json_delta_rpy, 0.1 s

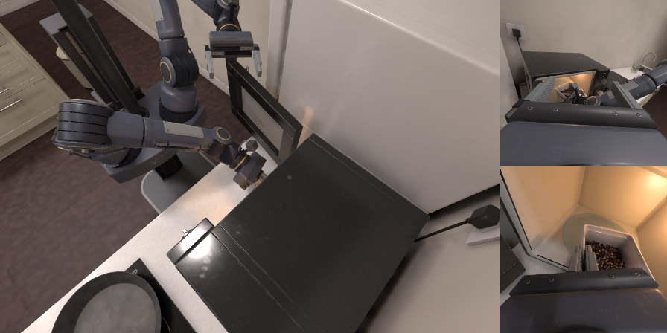R 620 109 1026, 90 17 -41, 32 -89 33, 7. L 387 192 1274, 79 -60 -7, -59 -80 11, 110. Camera 759 -128 1699, -33 32 -89, 71 70 -1

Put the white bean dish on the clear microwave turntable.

{"right": {"position": {"x": 17.2, "y": 2.6, "z": -0.6}, "rotation": {"roll": -0.3, "pitch": 0.2, "yaw": 1.2}, "grip": 0.00}}
